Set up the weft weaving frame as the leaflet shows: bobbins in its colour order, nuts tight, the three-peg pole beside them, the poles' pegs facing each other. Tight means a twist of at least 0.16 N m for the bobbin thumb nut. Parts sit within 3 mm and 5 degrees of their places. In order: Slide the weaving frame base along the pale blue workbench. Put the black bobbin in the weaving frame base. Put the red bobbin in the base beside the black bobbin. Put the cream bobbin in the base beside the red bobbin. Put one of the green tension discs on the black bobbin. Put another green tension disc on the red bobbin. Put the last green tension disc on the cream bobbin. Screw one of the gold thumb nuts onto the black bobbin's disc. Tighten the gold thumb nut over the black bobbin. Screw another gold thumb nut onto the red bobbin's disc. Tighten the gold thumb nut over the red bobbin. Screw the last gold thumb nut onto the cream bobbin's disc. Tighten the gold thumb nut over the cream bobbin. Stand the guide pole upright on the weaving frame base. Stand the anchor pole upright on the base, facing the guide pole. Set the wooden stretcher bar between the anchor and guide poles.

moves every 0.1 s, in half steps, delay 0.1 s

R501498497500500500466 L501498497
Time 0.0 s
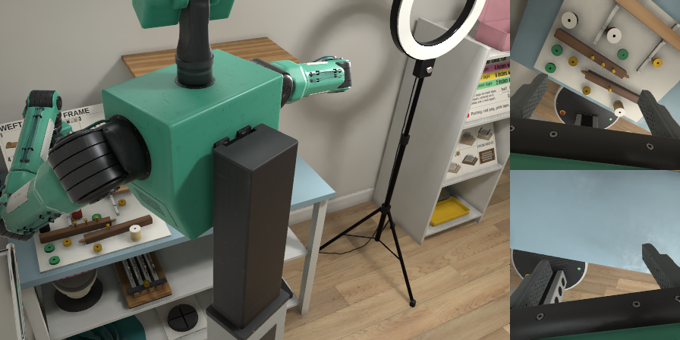C536 R476728607500600499565500576110e567655600 L356721554500600500566500576110e364697466

R496502500
R487508506500502500500
R473520517500506500500
R456532528500510500500
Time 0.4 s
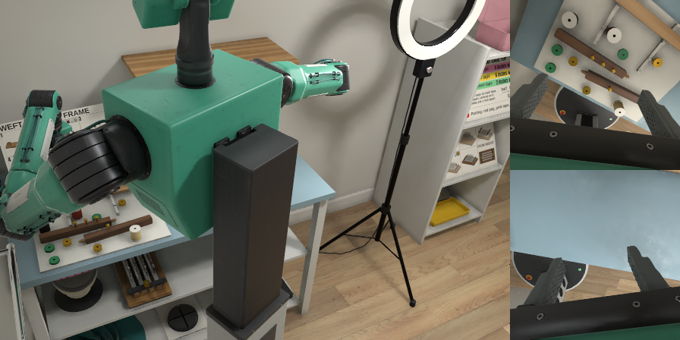C536 R474730608500600499566501575076e566657600 L356721554500600500566500576110e364697466

R437546541502514499500
R423558552503518501500
R416564556503518501500
R414566556502518499500
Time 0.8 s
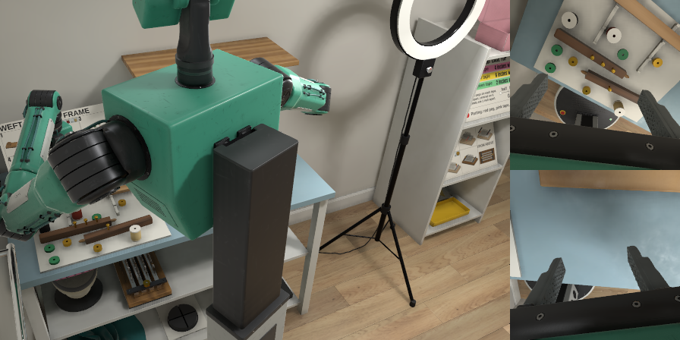C536 R460741618500600499574500567076e554676600 L356721554500600500566500575110e364697466

R415564558502518499500e393572493 L500498496
R415564558503520501500
R421560553503518501500
R433550545503514501500
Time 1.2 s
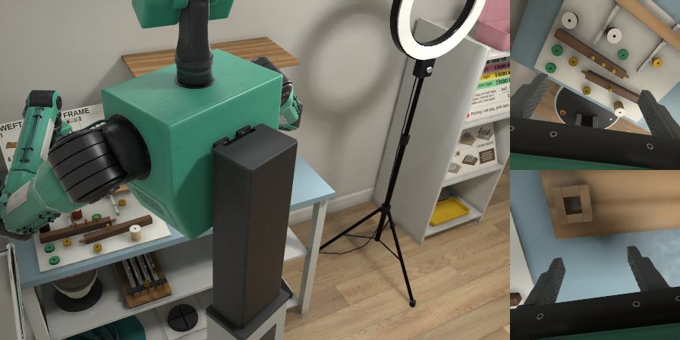C536 R444753630501600499581500558076e532690599 L356721554500600500566500575110e364697466

R452536534503510501500
R470522521503508501500
R485510511
hold
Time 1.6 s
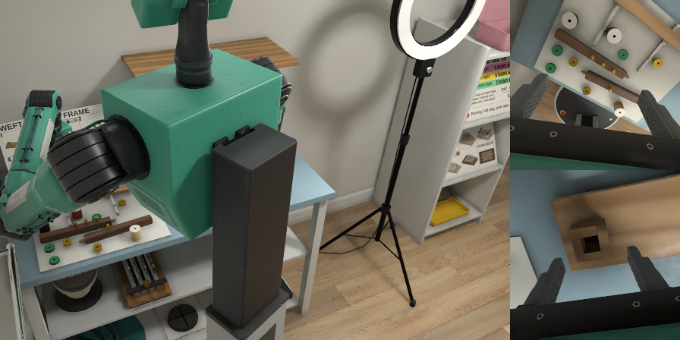C536 R433762637501600499586500551076e517694599 L356721554500600500566500575110e364697466

hold
R501496497
hold
hold
R500494496
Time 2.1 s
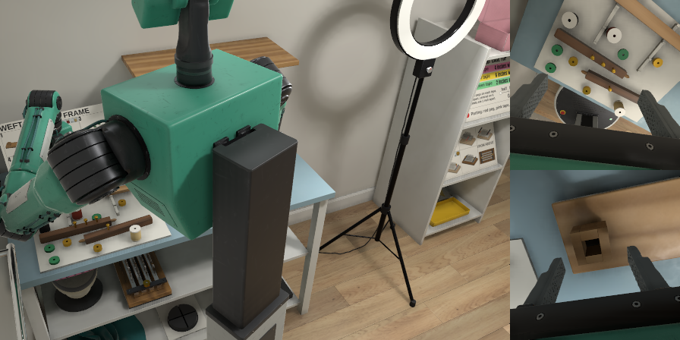C536 R432763638500600500586500551076e516694599 L356721554500600500566500575110e364697466

hold
hold
hold
R501506497
R498518496
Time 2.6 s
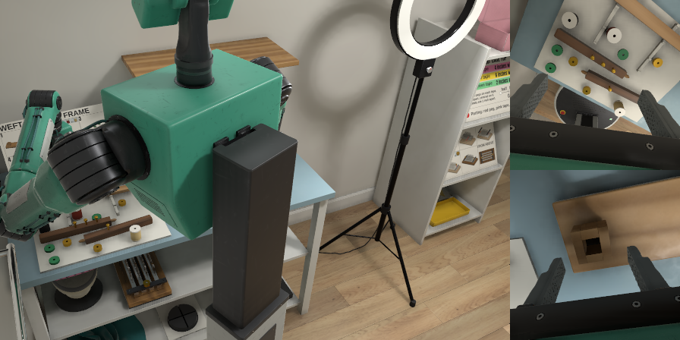C536 R432762638500600500586500551076e516694599 L356721554500600500566500575110e364697466

R497538495e482518486
R497552495e478522482
R499556494
R498548496
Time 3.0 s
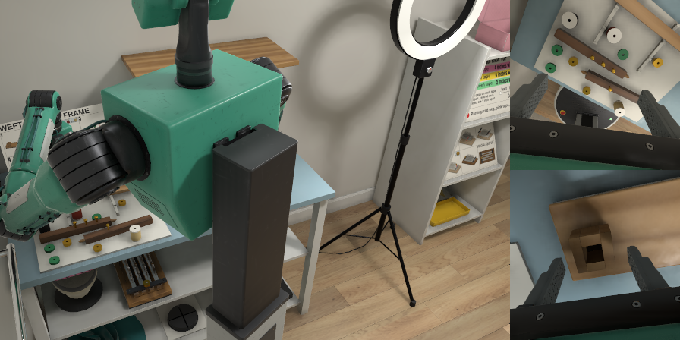C536 R432770637500600500586500551076e514697596 L356721554500600500566500575110e364697466

R498532496
R501516497
hold
hold
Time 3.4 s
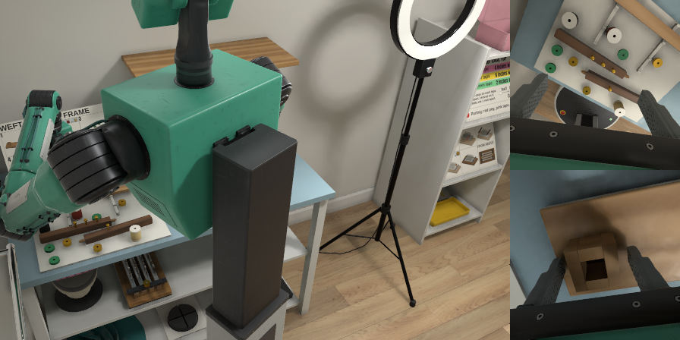C536 R432778637500600500586500551076e512699595 L356721554500600500566500575110e364697466

hold
R501496497500500500460
R501498497500500500460
R499498498500500500460
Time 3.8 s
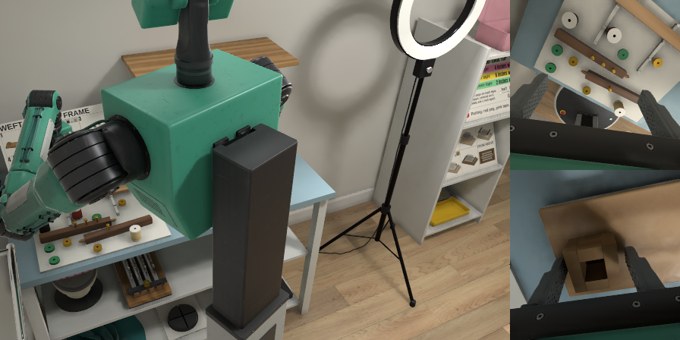C536 R432778637500600500586500551060e512699595 L356721554500600500566500575110e364697466

R502498499500500500460
R502498499500500500490
R502498499500500500490
R502498499500500500490
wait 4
R502494499
R502490499
R502486499
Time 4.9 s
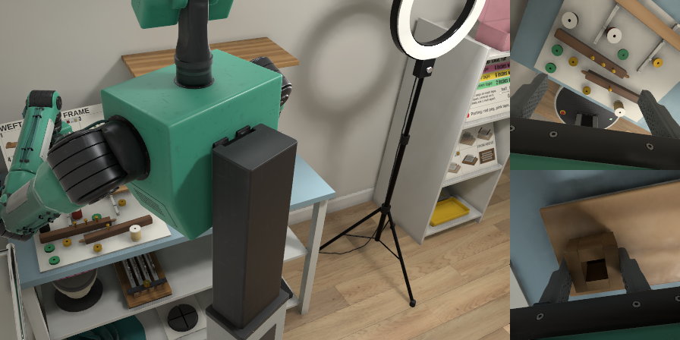C536 R432778637500600500586500551052e512699595 L356721554500600500566500575110e364697466

R502482499
hold
hold
R502478499
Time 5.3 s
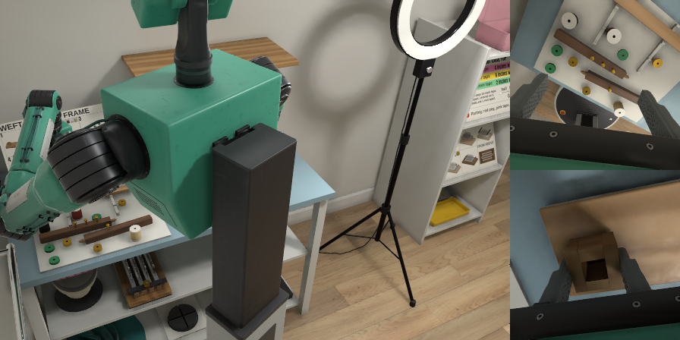C536 R432778637500600500586500551052e512699595 L356721554500600500566500575110e364697466

R502476499
R500474500
R498474501
hold
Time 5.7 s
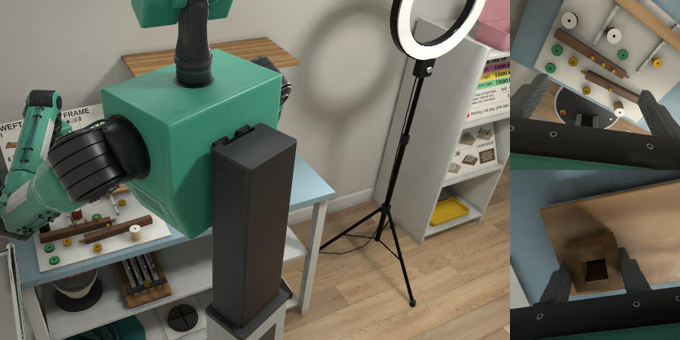C536 R432777637500600499586501552052e513699595 L356721554500600500566500575110e364697466

hold
R500482500
hold
hold
R504482494
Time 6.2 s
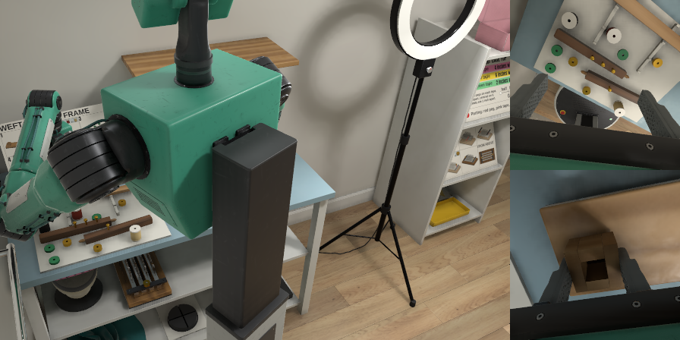C536 R432777637499600499586501551052e513699595 L356721554500600500566500575110e364697466

R509484487504498498500
R515484475504494498500
R521486466504492498500
R526484461503490496500e526504494
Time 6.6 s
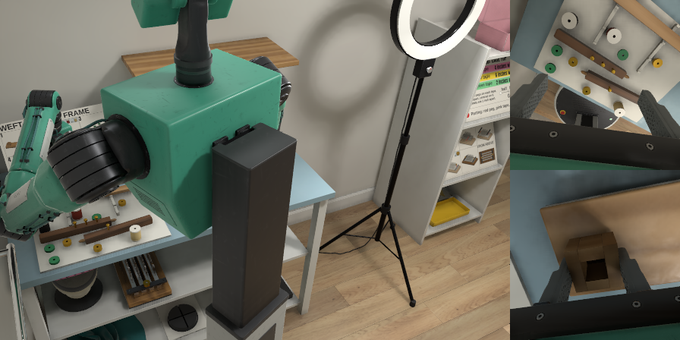C536 R433776634499600499584501554052e516699595 L356721554500600500566500575110e364697466

R527484463501490497500
R527486463501492497500
R527488463503492496500
R525486464503492496500
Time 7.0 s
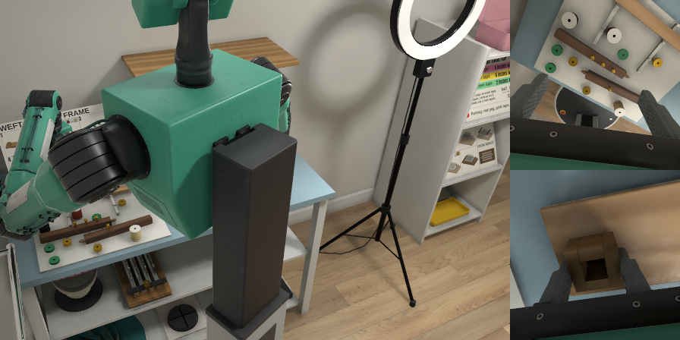C536 R439776627499600499580501560052e523699594 L356721554500600500566500576110e364697466

R525486468501492497500
R522490472501494497500
R517494479503496496500
R508498489
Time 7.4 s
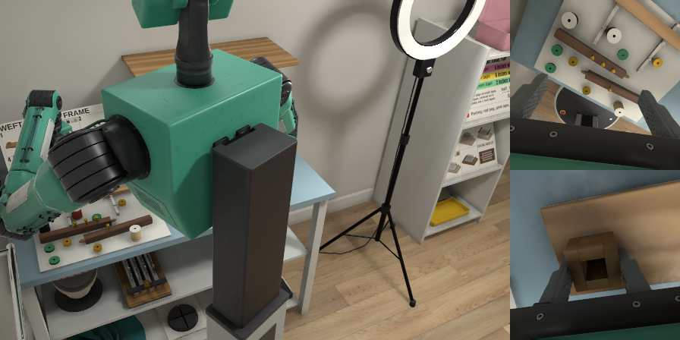C536 R443777621499600500576501564052e529698593 L356721554500600500566500575110e364697466

R503498496
R501498497
hold
R501500497
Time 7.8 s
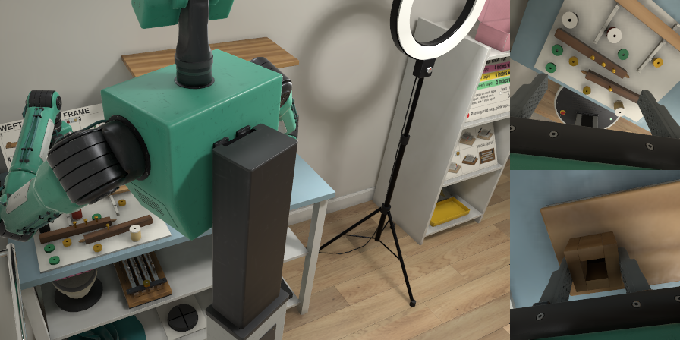C536 R444778620500600500576500565052e530698593 L356721554500600500566500576110e364697466

hold
hold
R504500498500502500524
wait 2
R500498496
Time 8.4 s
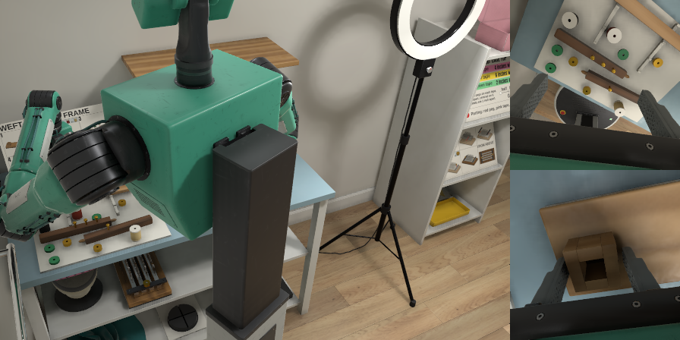C536 R444778621500600500576500565075e530698593 L356721554500600500566500575110e364697466

hold
hold
hold
R501492497 L506502504
R501482497 L513506514e494488512
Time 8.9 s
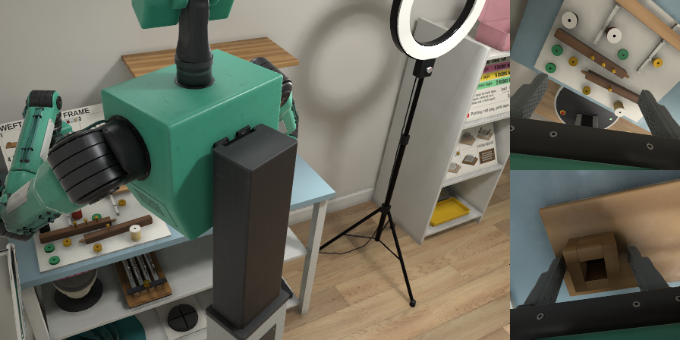C536 R444778620500600500577500564076e530698593 L356721554500600500566500575110e364697466

R503468496 L524512531e495480522
R506454495e509490505 L534516544e509484538
R514438487e521484508 L555516549e527496547
R526428475e536476511 L571508546
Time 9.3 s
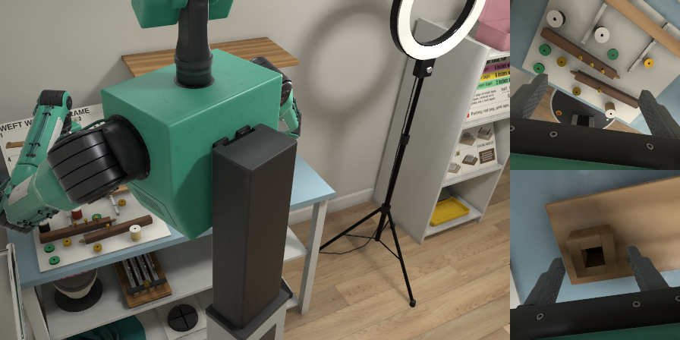C536 R445771620500600500577500564076e532697593 L362725562500600499566501576110e364694471

R542420462e550466512 L585494535
R550416452e560458509 L593482522e527498534
R558414446e564452509 L588478513e506484526
R561414442 L573480509e491474522
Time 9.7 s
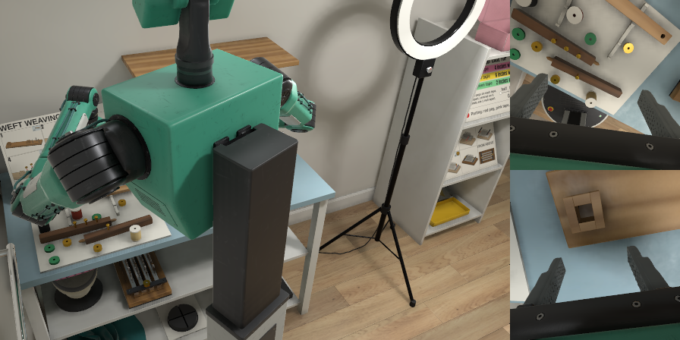C536 R452756613499600500577500564076e543689595 L378724569500600500566501575110e372695479

R563416441 L550486507e491476518
R563416441 L531492505e495482513
R563416441 L514494502
R561418442
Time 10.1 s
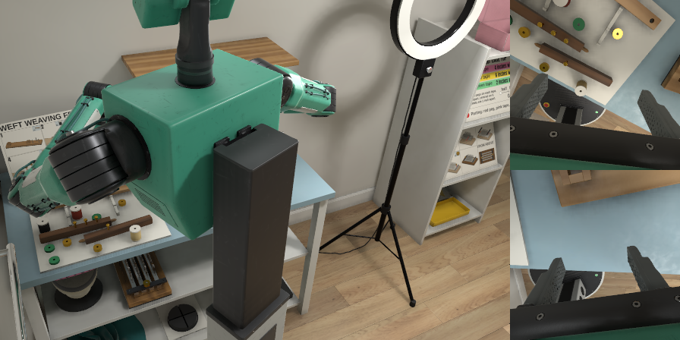C536 R467736600499600500577500564076e558675597 L390721571499600500566501575110e370691483

R555428447
R546440456 L500498496
R531458467
R517474481
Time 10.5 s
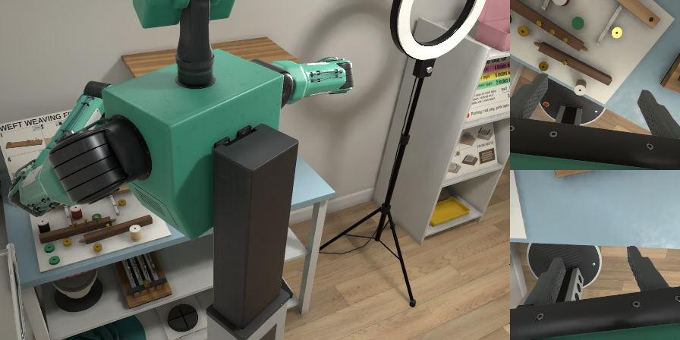C536 R476723591500600501577500564076e568655599 L390721571500600500566500575110e370690483

R509486491
hold
hold
hold
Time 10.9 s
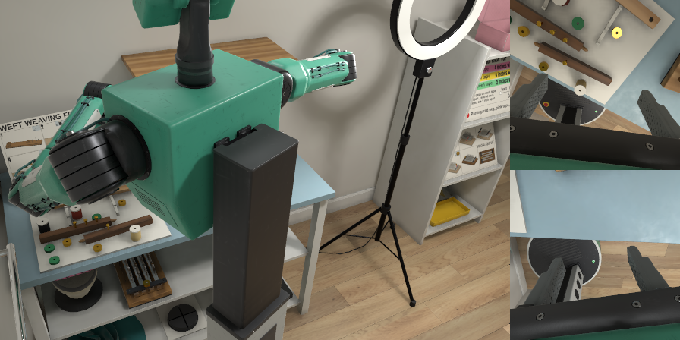C536 R479720589500600500577500564076e570649600 L390721571500600500566500575110e370690483

R500498496
hold
L502496495
L501496493
hold
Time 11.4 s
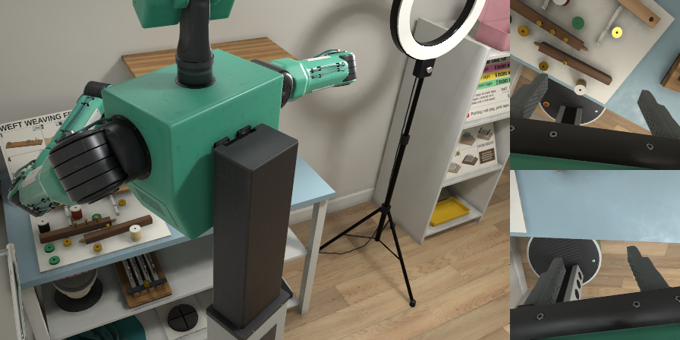C536 R479720589500600500577500564076e570649600 L390721570500600500566500575110e370691483

hold
hold
B500498497
B501492490
L502498499 B502482478
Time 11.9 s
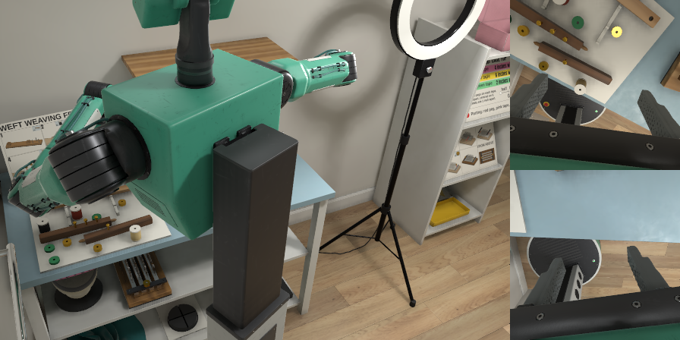C536 R480720589500600500577500564076e570649600 L391721571500600500566500575110e370691483

B503472466
B504464455
B504456446
B504449438
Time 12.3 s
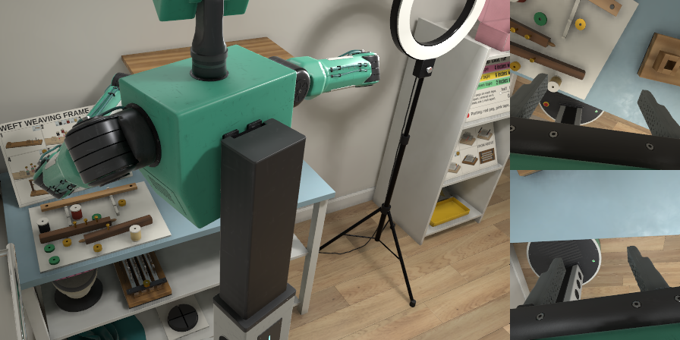C536 R501720599500600500584500555076e589649600 L411721591500600500574500567110e379691502

B504443430
B504439424
B504437421
B504435420
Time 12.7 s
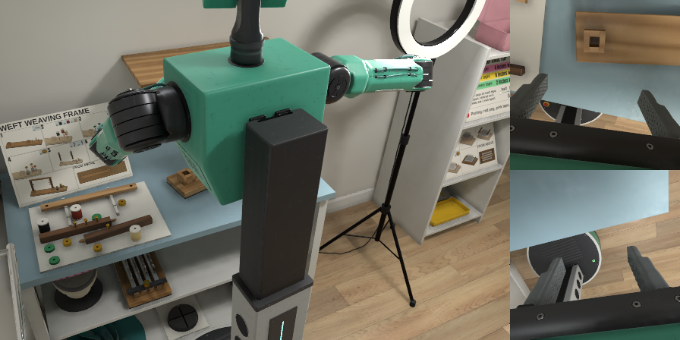C536 R538720610500600500592500539076e628648594 L448721618500600500585500553110e403691540

B504435420
B504437422
B504440425
B504445431
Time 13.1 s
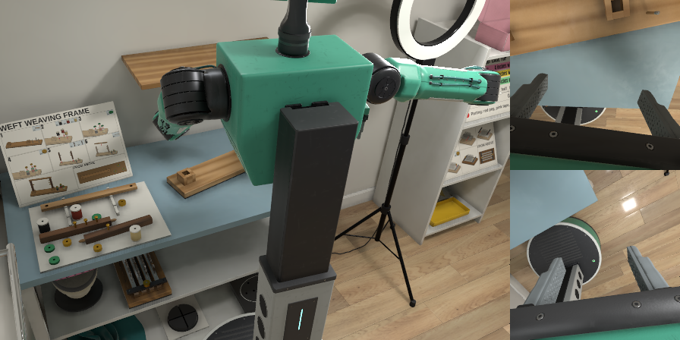C536 R594720613500600500599500514076e672648577 L509721645499600500596501529110e440691577

B504451439
B503457447
B503465457
B503474468
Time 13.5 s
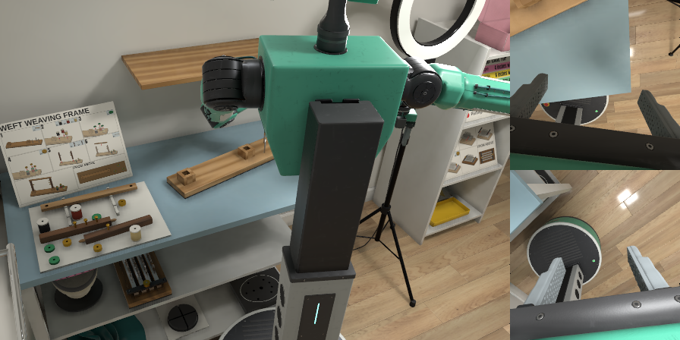C536 R631720607500600500600500496076e703649557 L552721653499600500599501512110e475691600

B502484480
B501493491
hold
hold
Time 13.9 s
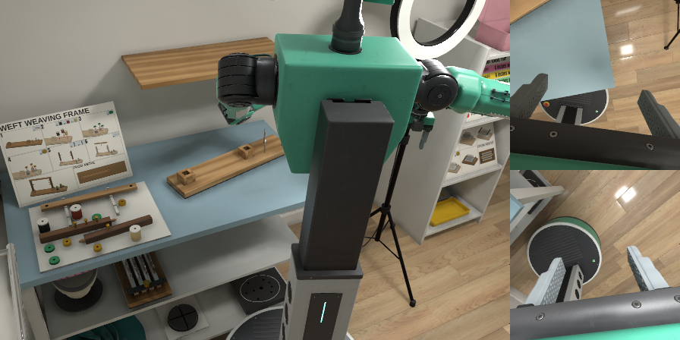C536 R641720604499600500600501491076e713650549 L565721654499600500600501507110e488691606

hold
hold
hold
hold
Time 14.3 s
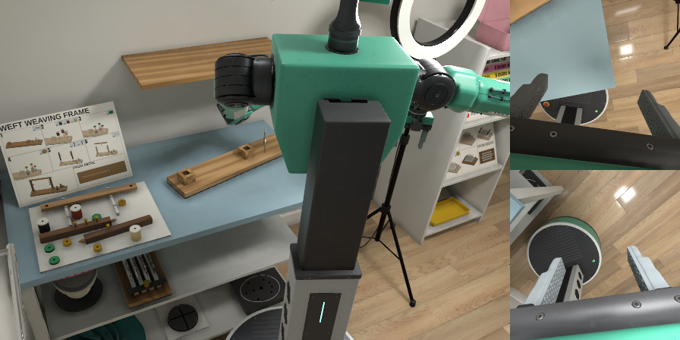C536 R641720605500600500600500491076e713649548 L565721654500600500600500507110e489691606

hold
hold
hold
R499502498
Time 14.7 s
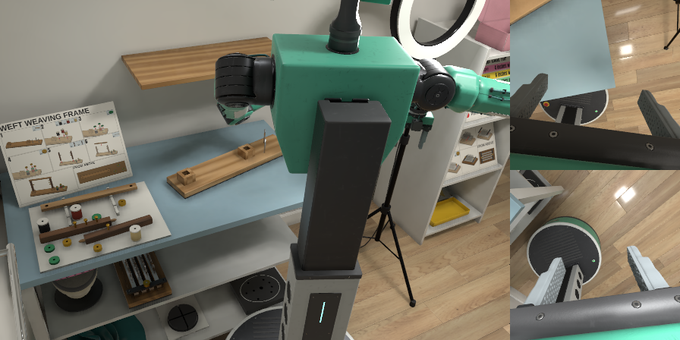C536 R640720605500600500600500491076e713649549 L565721654500600500600500507110e488691606

R501506497e500510500 Le504502505
R498508496
R498510496e500516500 L499496498e504508505
R499514498e499520503 Le505510506
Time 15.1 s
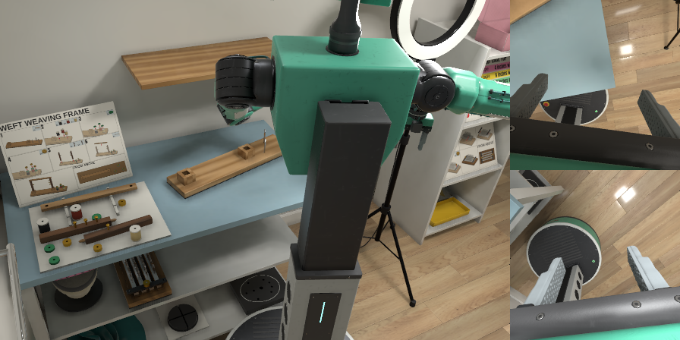C536 R641722605500600500600500491076e713650548 L565721654500600500600500507110e489691606

R499518498e499524503 Le505514506
R499520498e498526501 Le504512509
R498524496e498530501 Le504514509
R496526497e498534501 Le504516509
